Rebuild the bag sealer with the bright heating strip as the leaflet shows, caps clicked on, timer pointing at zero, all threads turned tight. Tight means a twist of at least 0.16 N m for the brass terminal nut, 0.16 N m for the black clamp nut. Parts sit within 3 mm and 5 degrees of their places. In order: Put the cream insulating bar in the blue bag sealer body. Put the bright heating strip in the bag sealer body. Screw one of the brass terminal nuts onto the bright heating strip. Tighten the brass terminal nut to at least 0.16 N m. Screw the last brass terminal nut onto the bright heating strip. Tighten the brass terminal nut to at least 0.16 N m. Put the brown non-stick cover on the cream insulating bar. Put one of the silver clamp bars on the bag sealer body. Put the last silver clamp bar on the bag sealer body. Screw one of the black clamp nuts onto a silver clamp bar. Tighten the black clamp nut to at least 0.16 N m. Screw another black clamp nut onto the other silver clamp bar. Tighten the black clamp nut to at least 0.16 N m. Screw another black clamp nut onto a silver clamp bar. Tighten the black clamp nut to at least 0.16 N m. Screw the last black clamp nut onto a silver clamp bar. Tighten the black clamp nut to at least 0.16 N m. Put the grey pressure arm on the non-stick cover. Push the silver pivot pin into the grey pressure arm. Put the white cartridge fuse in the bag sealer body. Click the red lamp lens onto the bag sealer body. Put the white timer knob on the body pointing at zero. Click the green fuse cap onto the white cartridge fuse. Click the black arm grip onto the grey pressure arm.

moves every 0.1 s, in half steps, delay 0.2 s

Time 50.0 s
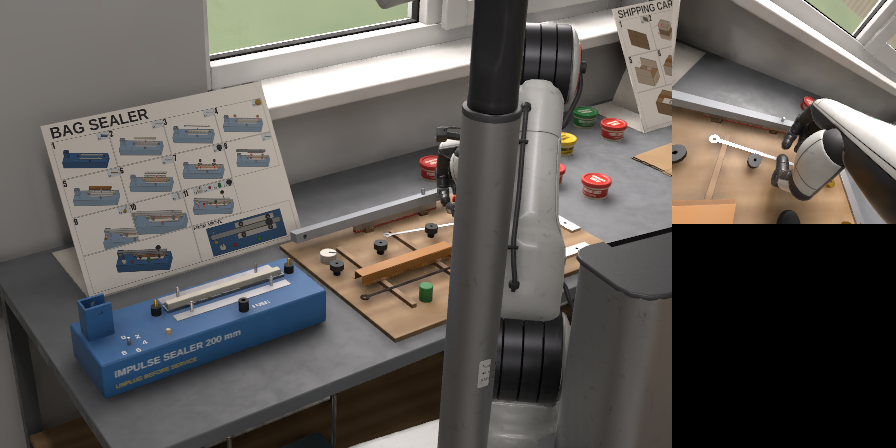C528 R551713664489599498469498595003t525548654i526583656m509561605r486557593l470555584e561602544

R486510493500486500500
R492512494
R496504496
R500500498500500502500
hold
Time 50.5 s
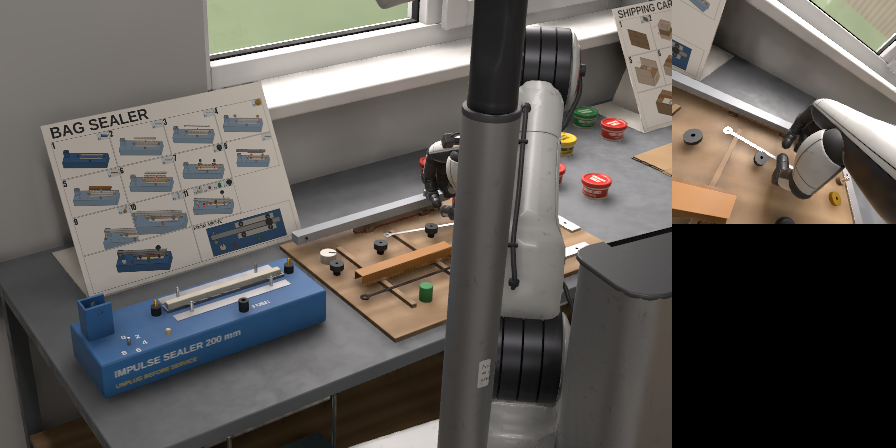C528 R549715663490599498460498592002t525550655i526584656m509562606r486557594l470555585e561603546

hold
R502512498
R502528498
R500534496
R500528496500500500500
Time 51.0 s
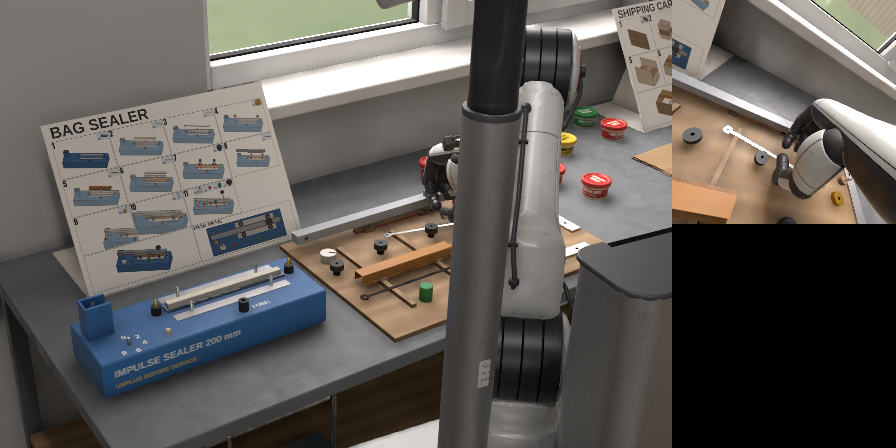C528 R549719663489599498460498591002t525550655i526584656m509562606r486557594l470555585e562604547

R500516498
hold
hold
Rt500503500i500497500
Rt499505500i500495500
hold
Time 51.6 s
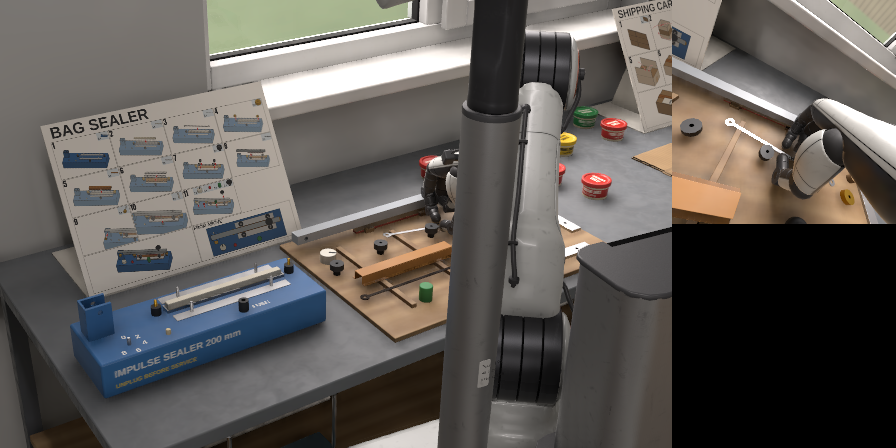C528 R549722663489599497460498591002t525550655i526584656m509562606r486557594l470555585e562606549

Rt500504500i501495500
Rt500504500i500495500
Ri500495500
Rt500500499i500499500
R500490498t501504498i501496498m500500499r500500499l500500499
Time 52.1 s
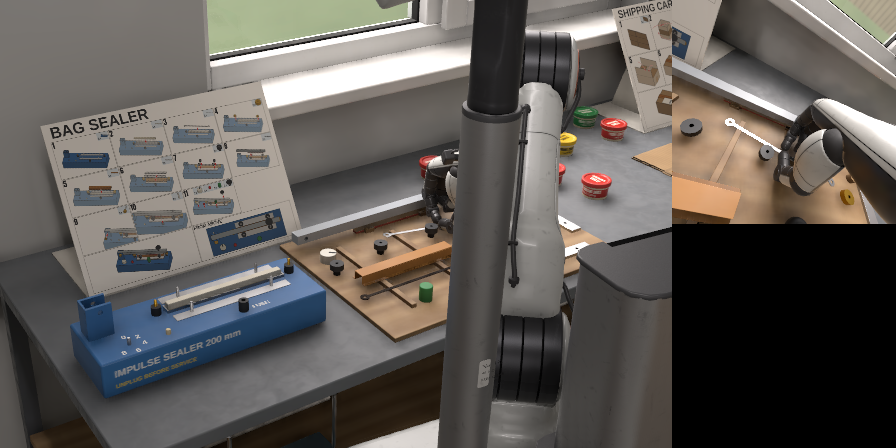C528 R549722663489599497460498591000t524557655i526577657m509561606r486557594l470555585e562606549

R500484498i501495497m500500497r500501497l500500497
R500478498t501505498m500500496r500500496l501500496
R500474498t500503498m500500496r500501496l501501497
R500468498m500500497
R500464498
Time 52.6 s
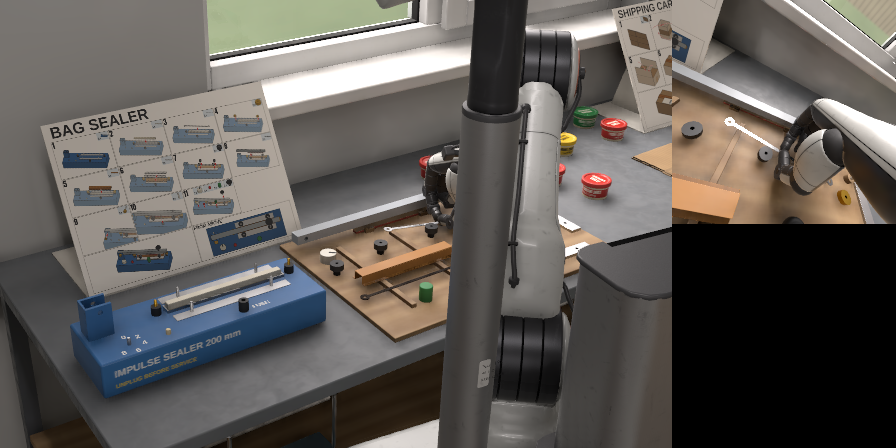C528 R549718663489599498460498591000t524557654i526575657m509562602r486557590l470556581e562604547

R500474498
hold
hold
hold
hold
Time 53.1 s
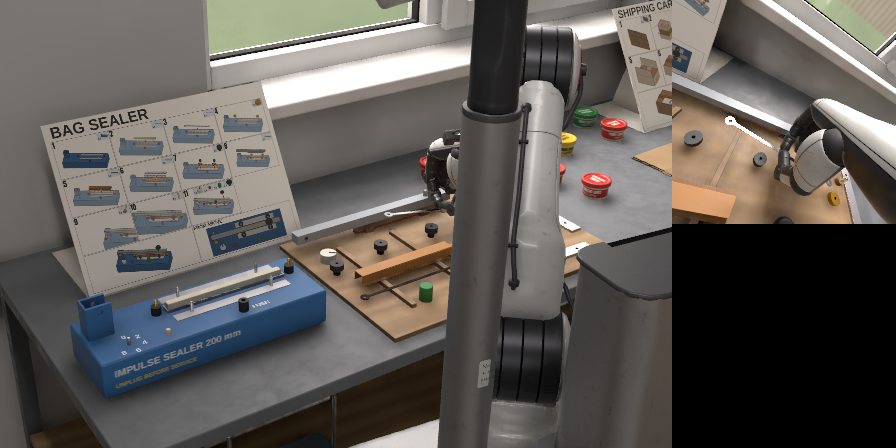C528 R549713663489599498460498591000t524557654i527575656m509562600r486558589l470556580e561603546

R483490483
R464484466500498500500
R443474449502496498500
R429470439500496496500
R421470432500496496500
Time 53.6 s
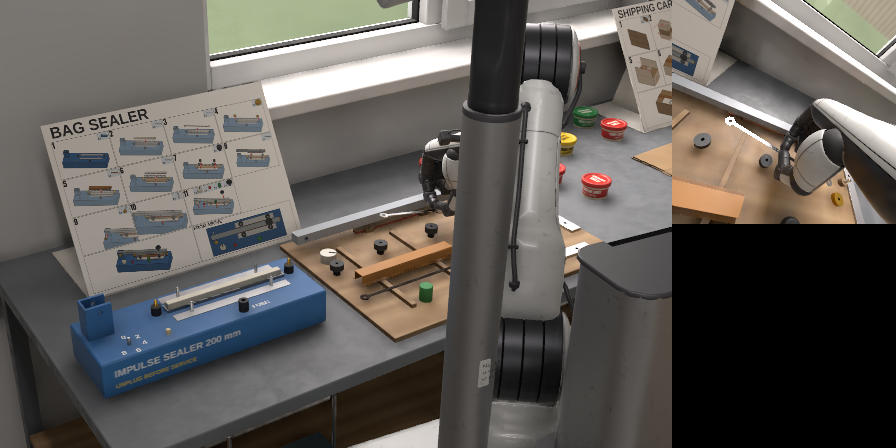C528 R542711657490599498458498591000t524557654i526575656m509562600r486558589l470556580e559599540

R418472430500496498500
R420474430500496498500
R418476428500496498500
R420482430498496498500
R418486428498494498500
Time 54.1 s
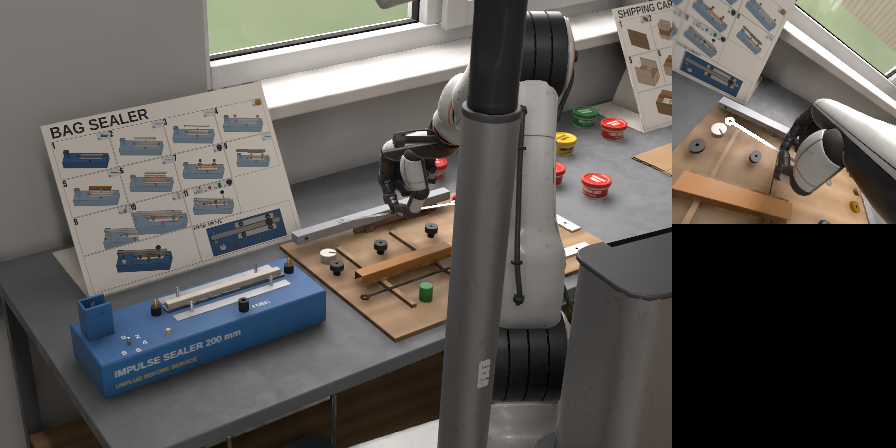C528 R522704640493600499456498590000t524557654i527575656m509562600r486558589l470556580e552591521

R416488428
R416488428500496498500
R420488430500494498500
R416488428
R418488430500496500500
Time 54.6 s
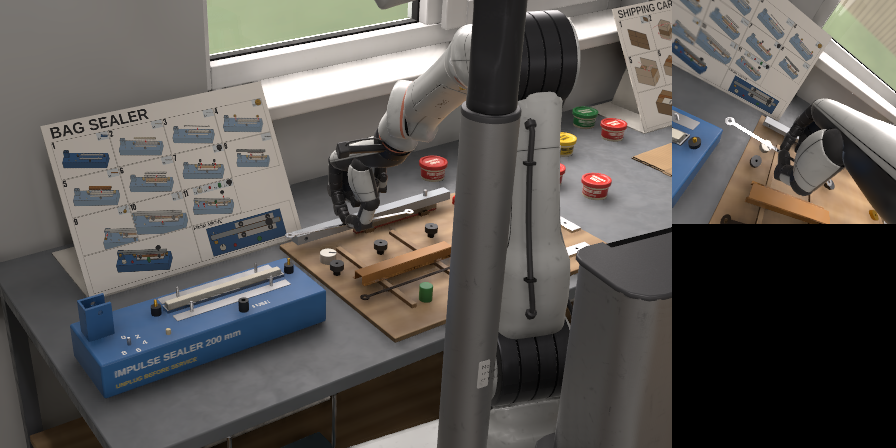C528 R498701619496600499452499588000t524557654i527575656m509562600r486558589l470556580e551588507

R418490428500496500500
R418490428498496500500
R418490430498496500500
R416494428498494498500
R416496426
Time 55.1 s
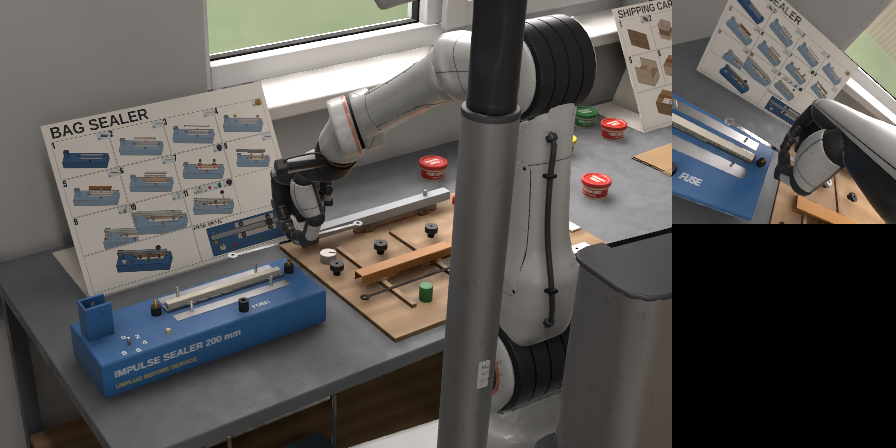C528 R478699602498600500450499587000t524557654i526575656m509562600r486558589l470556580e552588500

R420496430498496500500
R427500435500496500500
R446512453500496500500
R471522473
R489518489
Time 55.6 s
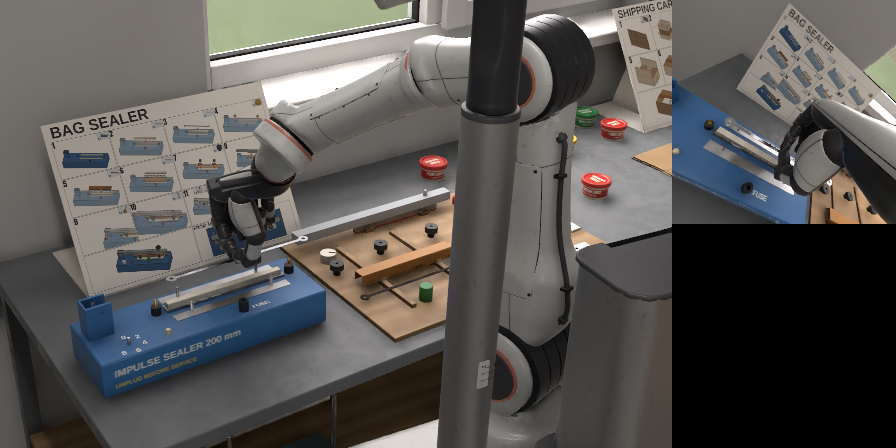C528 R457698584500600501447499585000t524557654i527575656m509562600r486558589l470556580e550588500

Ri501497499l500500499
hold
hold
hold
hold
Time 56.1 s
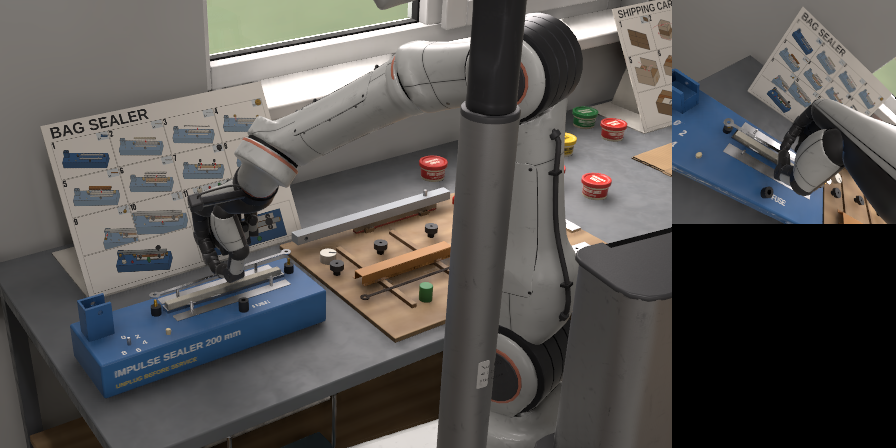C528 R454701582500600500446500584000t524557654i527575657m509562600r486558589l470557580e548588501

R504498502
hold
hold
hold
R502506500500506500500
R504514500500510500500
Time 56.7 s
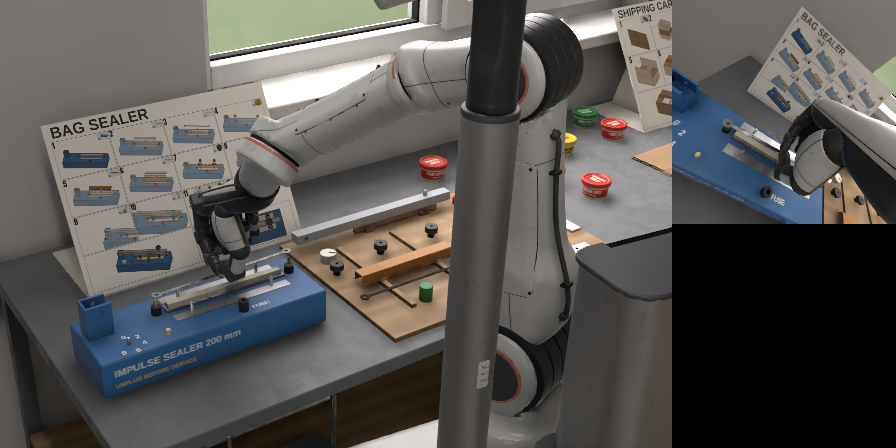C528 R455701582500600500446500584000t524557654i527575657m509562600r486558589l470556580e548588501

R502516500500508498500
R502514500
R502512500
R502510500
R502506500
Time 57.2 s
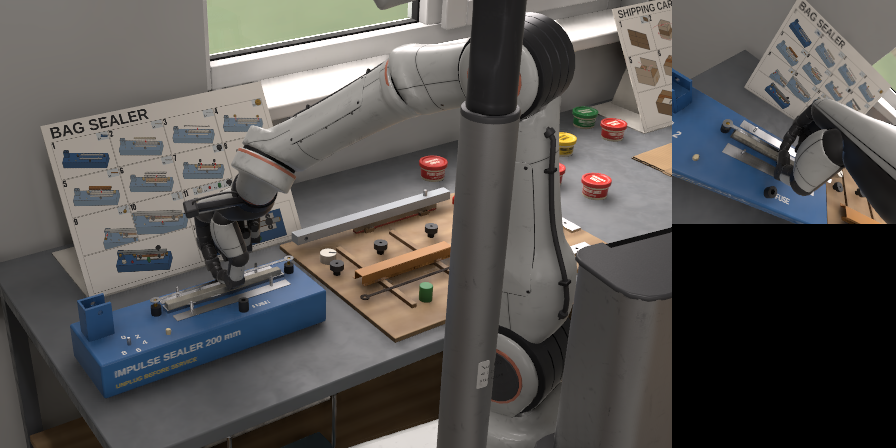C528 R455705582500600500451500587000t524557654i527575657m509562600r486558589l470556580e546588502

hold
hold
hold
Rt501502499i500499499
Rt500499500i500499500
Ri500501500
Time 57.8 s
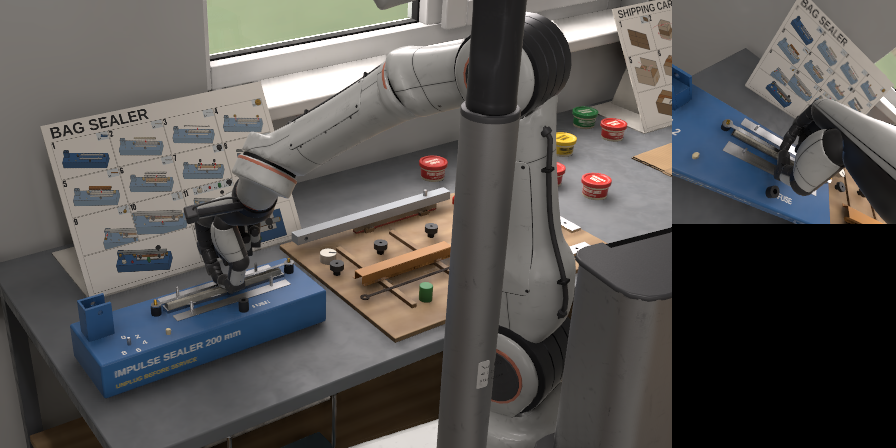C528 R455706582500600500451500587000t524557654i527575657m509562600r486558589l470556580e546588503

Rt500498500i500502500
Rt500498500i500503500
Rt500492500i499509500m500500502r500500502l500500502
Ri498509500m500500503r500500503
Rm499500504l500500502
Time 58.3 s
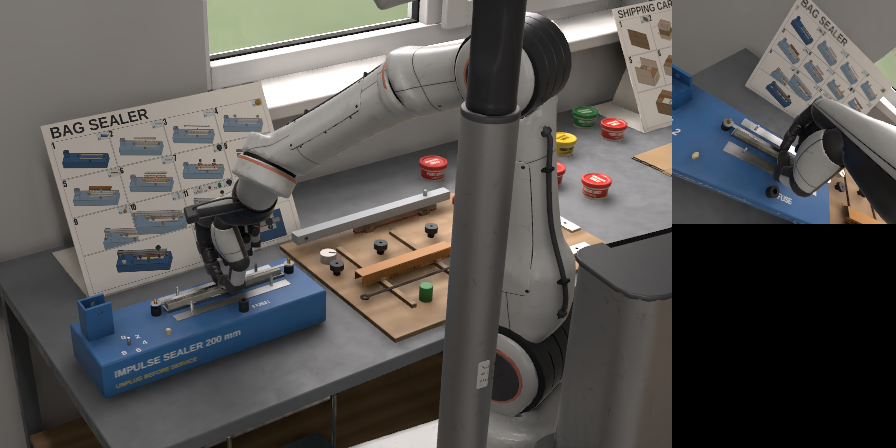C528 R455706582500600500451500587000t524551654i527581657m509561601r486558590l469556581e546588503

Rm499500503r500500503l500500502
hold
Rm500500501r500499502l501500502
Rl501499501
Rl501499501
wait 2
R506486502
R512474505
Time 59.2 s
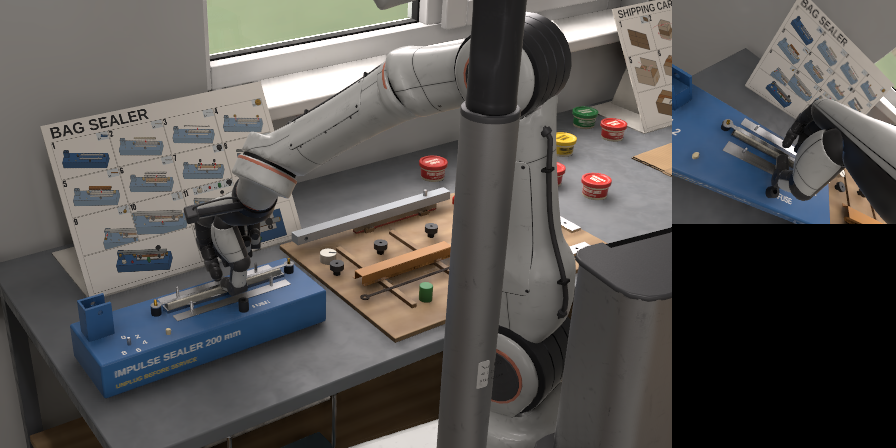C528 R455706582500600500451500587005t524548654i525586657m509561605r486557594l470555584e546588503

R527474513
R539484520
R539492520
R529496515
R516500507
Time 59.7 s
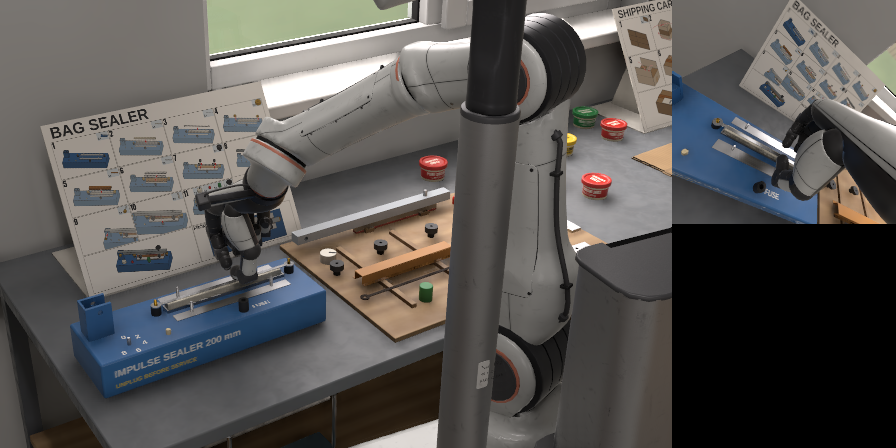C528 R462702586500600500451500587005t524548654i525586657m509561605r486557594l470555584e550588500

hold
R502498500
hold
hold
Rt500495506i499505506m500500506
Rt500480517i496526519m499505529
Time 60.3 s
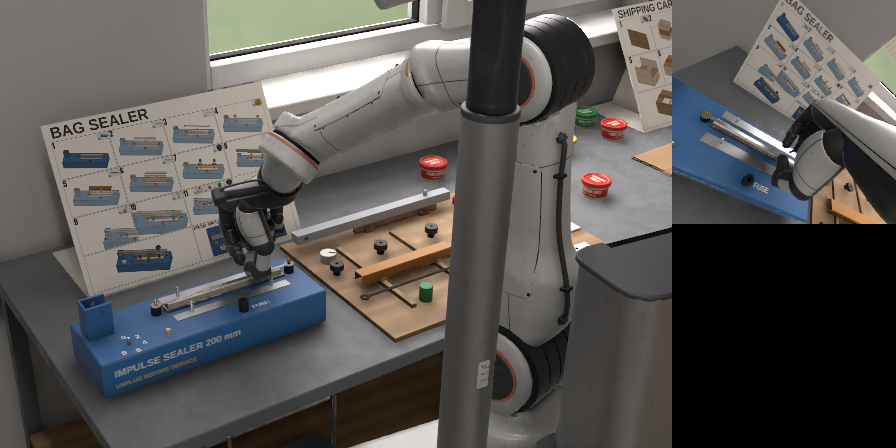C528 R464702587500600500451500587005t524548654i525586657m509561605r486557594l470555584e551588499

Rt500461522i503547521m497535560
Rt500448515i506548513m498567565
Rt499462505i507534501m498569541
Rt498477498i507515498m503554512
Rt497490497i505507498m503529500
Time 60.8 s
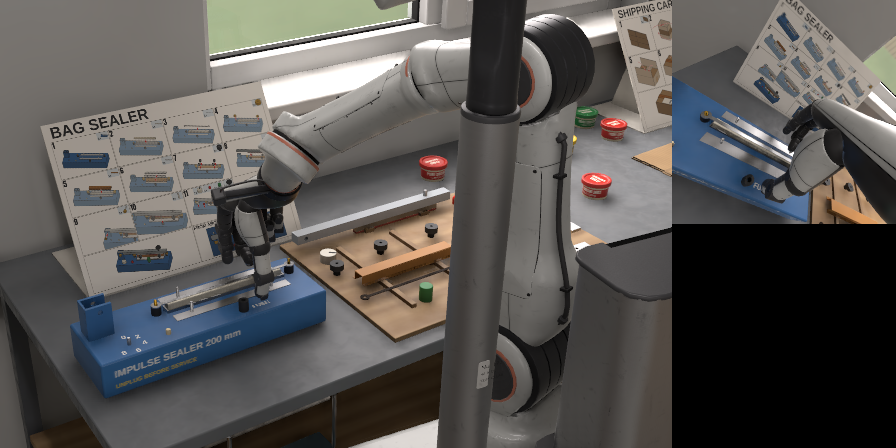C528 R464702587500600500451500587116t524495678i529642679m506621678r486557594l470555584e551588499

hold
hold
Rt500499500m500501500
hold
hold
hold
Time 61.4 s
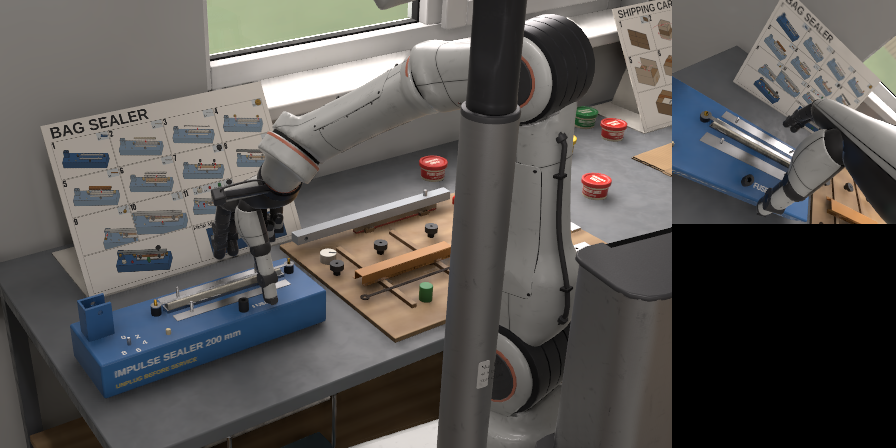C528 R464702587500600500451500587136t521484675i534649677m509649678r486557594l470555584e551588499

hold
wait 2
R516488507t500506501i500497501m500499500
R533478516500496502500t500511501i500490501m500493500
R553468527500494502500t500516501i500485501m500488500
R568468537500494500500t500513500i500488500m500488500
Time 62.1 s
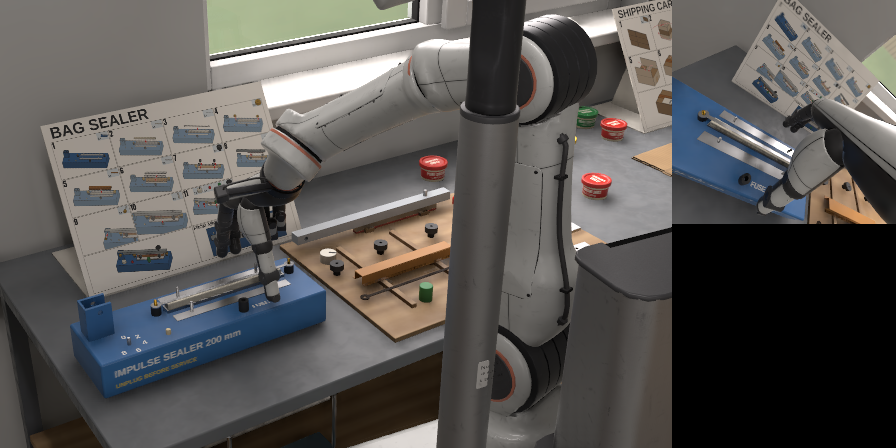C528 R467699589500600500450500586134t521490676i534644678m509647678r486557594l470555584e553588498

R578476542500492500500t500513500i500489500m500488500
R582488544500492498500t500513500i500488500m500488500
R586498546500492498500t500516500i500488500m500488500
R588502546500490498500t500514500i500489500m500488500
R586504544500490498500t500511500i500488500m500488500
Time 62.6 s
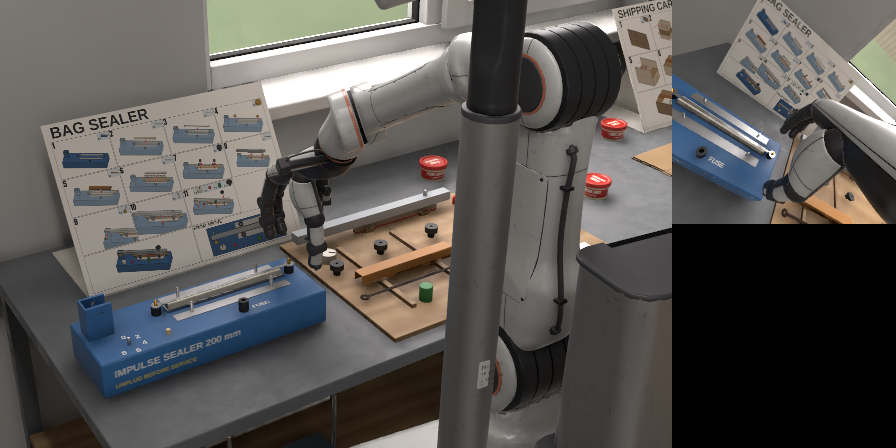C528 R489695601499600499442500582087t521516677i534621678m509625678r486557594l470555584e556588493

R584504544502492498500t500509500i500488500m500488500
R586506544502492498500t500508500i500488500m500488500
R588506546502490498500t500508500i500488500m500488500
R584504546500490498500t500508500i500488500m500488500
R584504544500490498500t500509500i500488500m500488500
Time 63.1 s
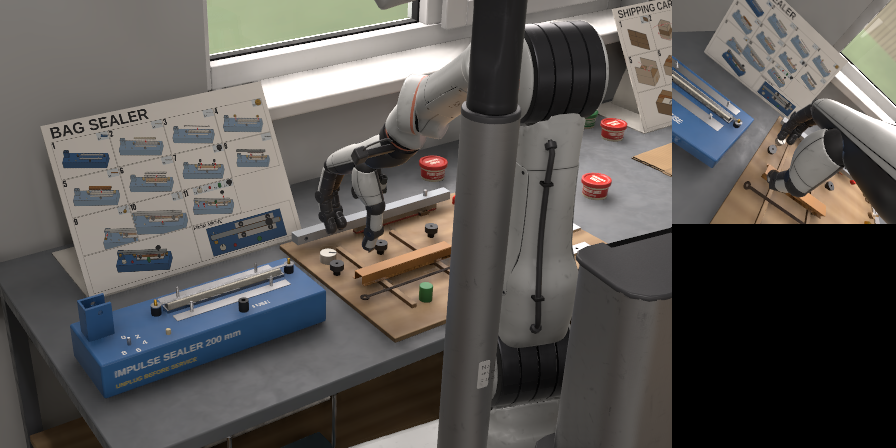C528 R512696613499600500435499576054t521529677i534602678m509606678r486557594l470555584e554588498

R584504544500490498500t500509500i500494500m500488500
R584506544500492498500t500502500i500496500m500495500
R584506544500492498500t500503500m500496500
R586504544500490498500t500501500i500498500
R586504544500490498500t501509498i499495499m500495498r500501497l500500498
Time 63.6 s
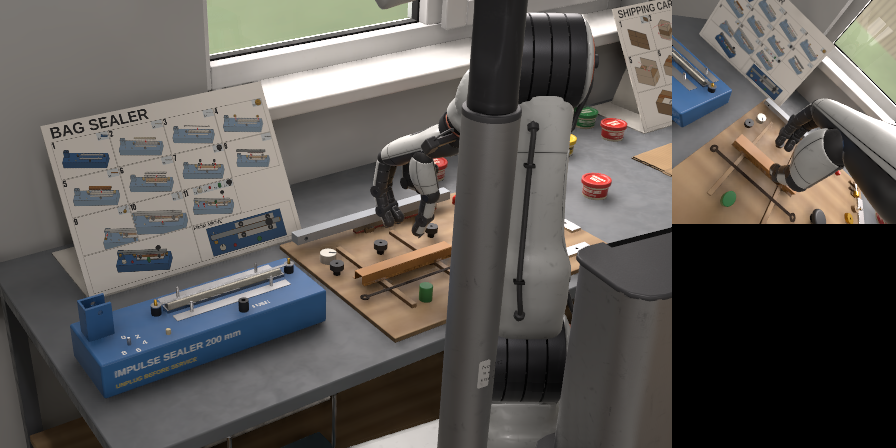C528 R533697624499600500429500570036t521537677i534593678m509594678r486557594l470555584e555589511

R584504544500492498500t500501500i500499500m500499500r499500500l500500501
R584504544500492498500t500501500i500501500l500500501
R584504544500492500500m500502501r500500502
R584504544500490500500
R582504544500490498500
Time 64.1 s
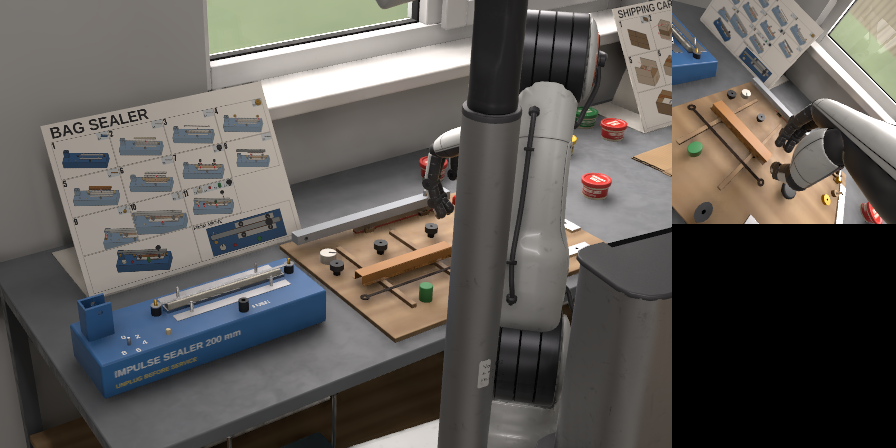C528 R558698637499600500422499563031t522541676i533592678m509592678r486557594l469555585e562594527

R584504544502492498500
R584504542502492498500
R582504542500492500500
R582504544500492500500
R584504544500490498500
